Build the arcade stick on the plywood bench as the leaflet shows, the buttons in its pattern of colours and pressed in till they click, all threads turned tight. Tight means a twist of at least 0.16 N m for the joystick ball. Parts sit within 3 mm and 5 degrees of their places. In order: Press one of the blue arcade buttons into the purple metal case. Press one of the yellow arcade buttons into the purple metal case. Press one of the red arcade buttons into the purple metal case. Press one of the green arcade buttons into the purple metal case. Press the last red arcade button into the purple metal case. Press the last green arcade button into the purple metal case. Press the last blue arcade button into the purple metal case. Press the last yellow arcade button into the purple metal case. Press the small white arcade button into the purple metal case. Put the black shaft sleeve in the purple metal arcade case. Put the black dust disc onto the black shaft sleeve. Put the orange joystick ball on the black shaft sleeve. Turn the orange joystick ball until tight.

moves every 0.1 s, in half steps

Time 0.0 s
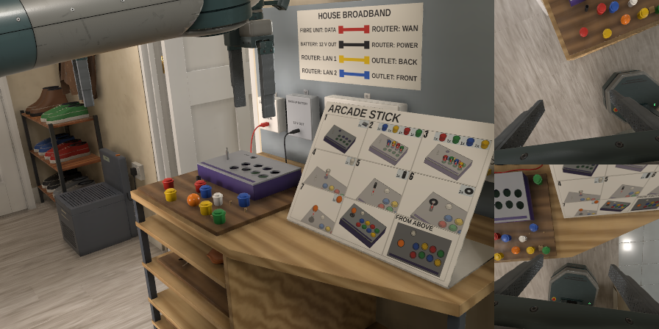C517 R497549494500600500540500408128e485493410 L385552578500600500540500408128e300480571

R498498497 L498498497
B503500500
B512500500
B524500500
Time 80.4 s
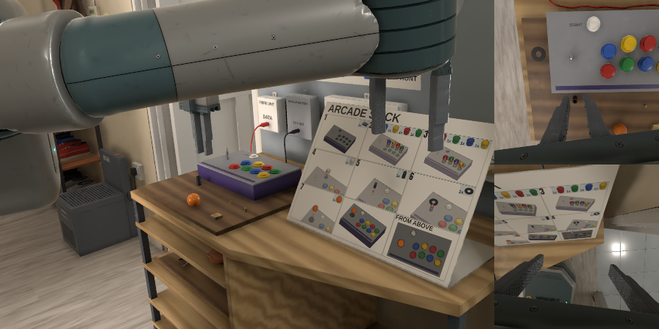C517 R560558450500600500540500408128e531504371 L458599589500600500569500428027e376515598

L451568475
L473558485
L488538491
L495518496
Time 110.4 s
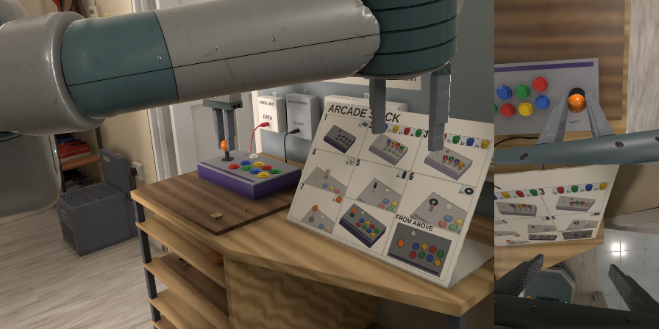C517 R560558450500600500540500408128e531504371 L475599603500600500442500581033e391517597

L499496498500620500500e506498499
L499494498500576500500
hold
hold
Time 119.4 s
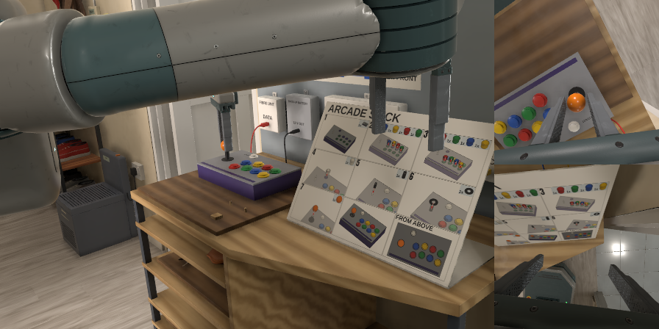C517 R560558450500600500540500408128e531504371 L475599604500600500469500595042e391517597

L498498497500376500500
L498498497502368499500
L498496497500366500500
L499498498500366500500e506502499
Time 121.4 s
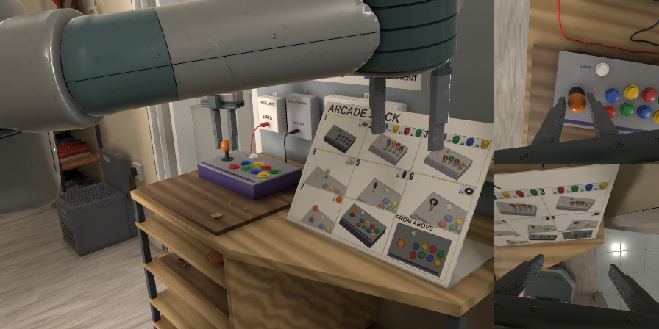C517 R560558450500600500540500408128e531504371 L475599604500600500586500449042e391517597

L501496497500366500500
L501496497500364500500
L499498498500364500500e506502499
L499498498500364500500
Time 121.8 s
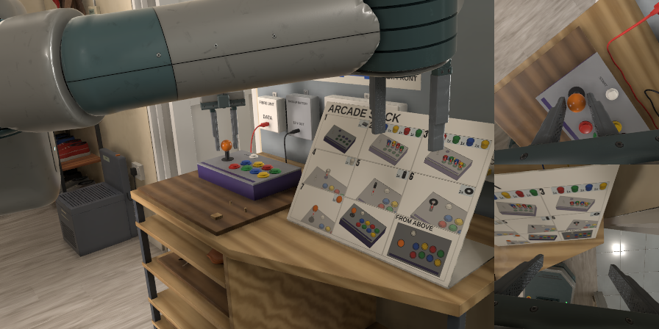C517 R560558450500600500540500408128e531504371 L475599604500600500597500524042e391518597

L498496497500366500500
L498496497502366499500e504496500
L498496497502366499500
L499496498502388499500
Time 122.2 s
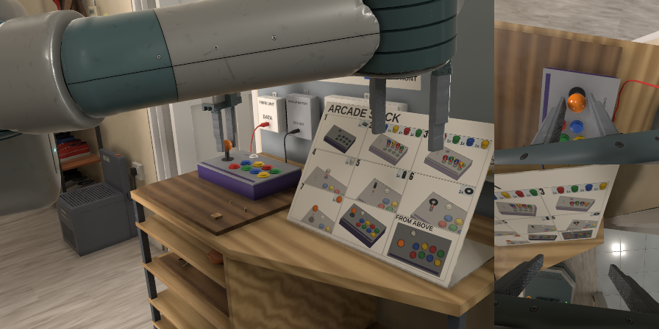C517 R560558450500600499540500408128e531504371 L475599604500600500552500585042e391517597

L499496498499430498500
hold
L499498498500490500500
L498498497500498500460
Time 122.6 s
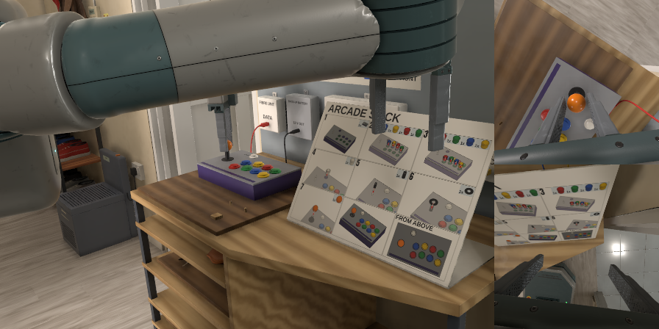C517 R560558450500600500540500408128e531504371 L475599604500600500523500597042e391517597

L500498496500500500460
L498498497500500500460
L499498498500500500490
L499498498500526500490
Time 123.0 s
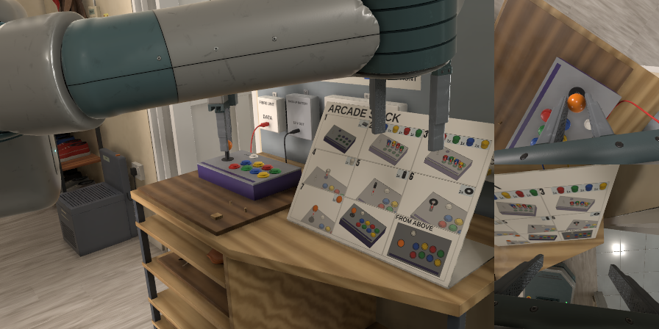C517 R560558450500600500540500408128e531504371 L475599604500600500523500597033e391517597

L499498498500570500490
L499498498500610500500e506498499
L499498498500632500500
L499498498500640500500
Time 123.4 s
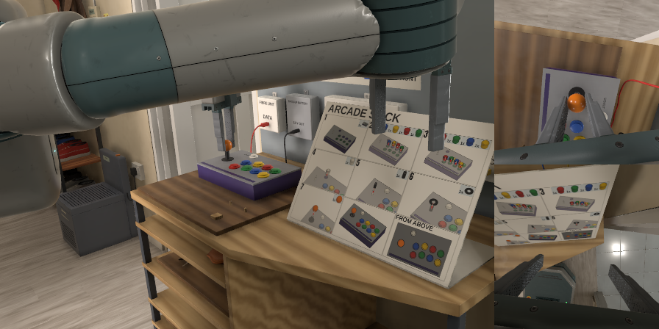C517 R560558450500600500540500408128e531504371 L475599604500600500568500574033e391517597

L498498497500644500500
L498498497500646500500e506500499
L498498497500646500500
L498498497500644500500
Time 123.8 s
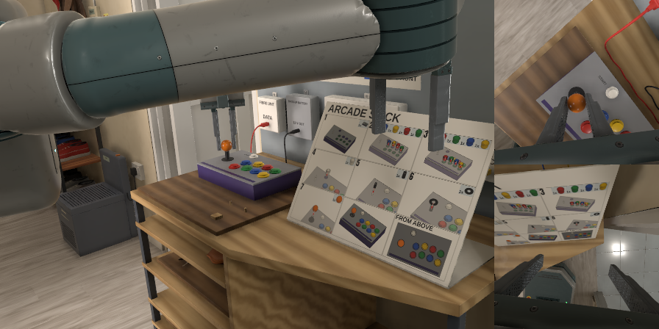C517 R560558450500600500540500408128e531504371 L475599604500600500600500499033e391517597

L498496497500644500500e506498499
L498496497500644500500
L498496497500644500500
L498496497500644500500e506500499
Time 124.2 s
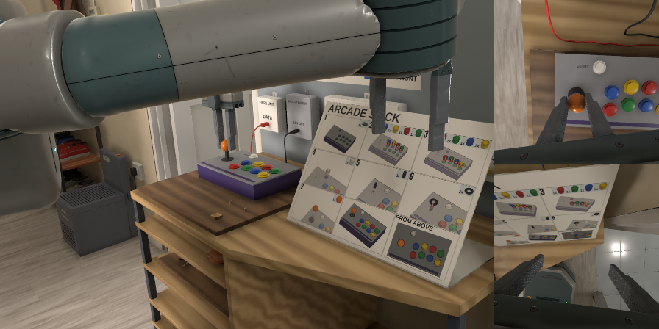C517 R560558450500600500540500408128e531504371 L475599604500600500567500425033e391517597

L498496497500644500500
L498496497500646500500
L498496497500646500500e509498499
L496496498500644500500
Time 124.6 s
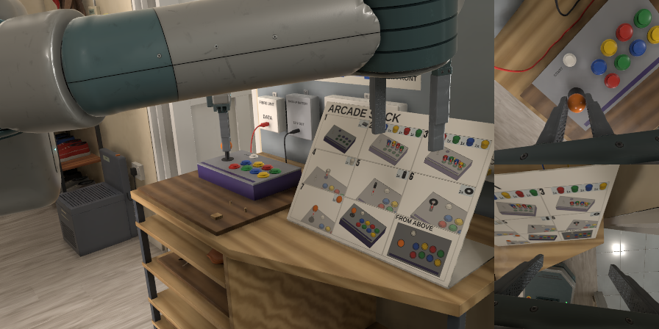C517 R560558450500600500540500408128e531504371 L475599604500600500489500401033e391517597

L496496498500644500500
L496496498500644500500
L497496499500644500500e506500499
L497496499500644500500
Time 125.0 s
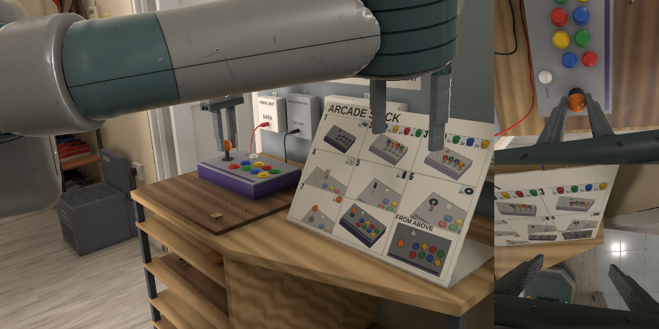C517 R560558450500600500540500408128e531504371 L475599603500600500419500441033e391517597

L497496499500644500500
L497496499500646500500e506498499
L499496498500646500500
L499496498500644500500
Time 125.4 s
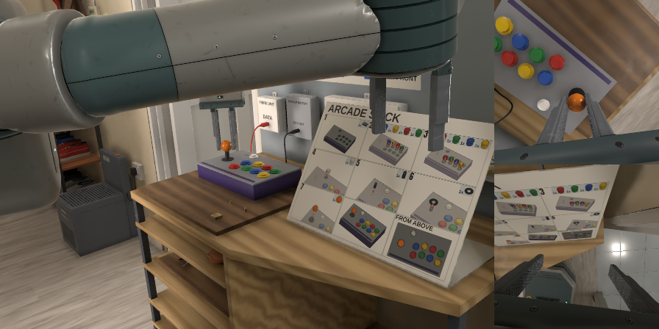C517 R560558450500600500540500408128e531504371 L475599603500600500402500521033e391517597

L499496498500644500500
L499496498500644500500e506498499
L499496498502644499500
L499496498502620499500
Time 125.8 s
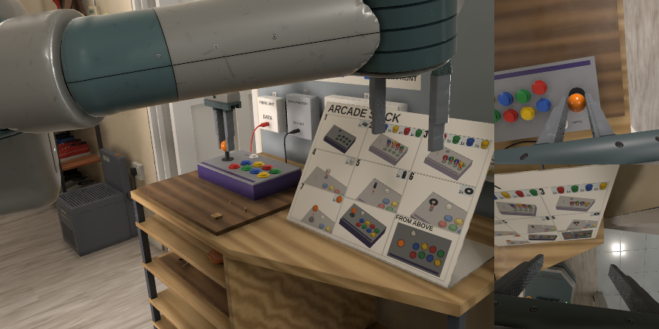C517 R560558450500600500540500408128e531504371 L475599603500600500450500587033e391517597

L499496498500576500500
hold
hold
hold
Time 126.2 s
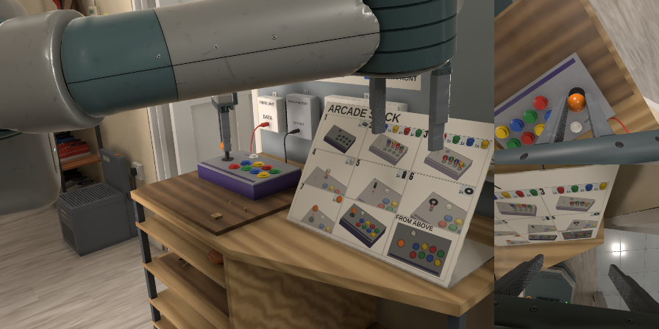C517 R560558450500600500540500408128e531504371 L475599604500600500481500598033e391517597

hold
L499496498500500500510
L499496498500500500508
L499496498500492500500
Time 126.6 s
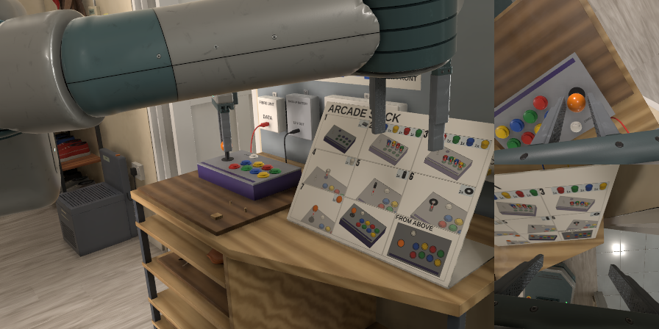C517 R560558450500600500540500408128e531504371 L475599604500600500481500598041e391517597

L498496497500454500500
L498498497500410500500e509498499
L498498497502376499500
L499498498502362499500
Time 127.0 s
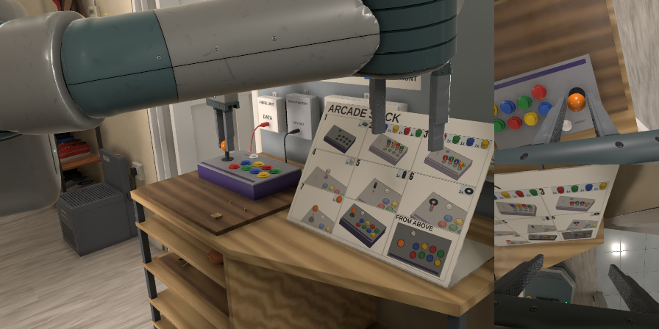C517 R560558450500600499540500408128e531504371 L475599604500600500444500583041e391517597

L499496498500358500500
L498496497500358500500e506500499
L498498497500358500500
L498498497500358500500
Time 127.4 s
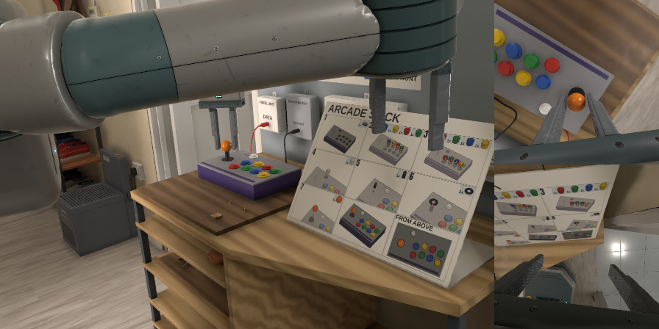C517 R560558450500600500540500408128e531504371 L475599604500600500401500515041e391517597

L499498498500356500500e513500499
L499496498500356500500
L501496497500356500500
L498496497500358500500
